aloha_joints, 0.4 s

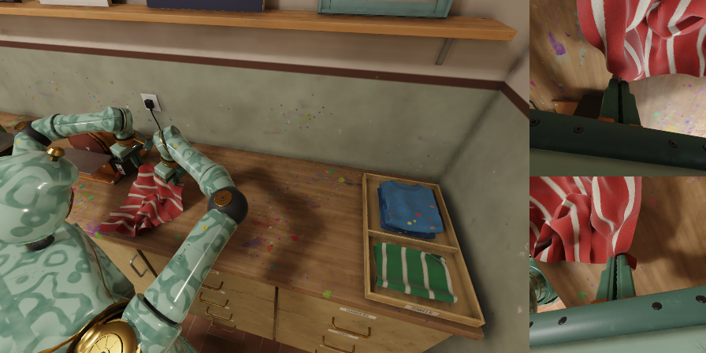R joints 117 -1 -87 81 -103 91 -41, 476 139 138, 2 31 -95, 99 11 5, 2. L joints 130 63 -99 119 146 -130 18, 450 324 142, 5 17 -98, -99 -11 -7, 2. Torso joints 218. Base. Camera 176 -494 738, 58 45 -68, 61 -80 -1
[2.260, 1.107, -1.723, 2.078, 2.544, -2.272, 0.312, 0.02, 2.038, -0.018, -1.522, 1.413, -1.801, 1.587, -0.714, 0.02, 0.218, 0.000, 0.000, 0.000]

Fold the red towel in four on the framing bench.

[2.337, 1.002, -1.642, 1.955, 2.628, -2.349, 0.137, 0.00, 2.190, 0.066, -1.475, 1.550, -1.803, 1.695, -0.461, 0.02, 0.218, 0.000, 0.000, 0.000]
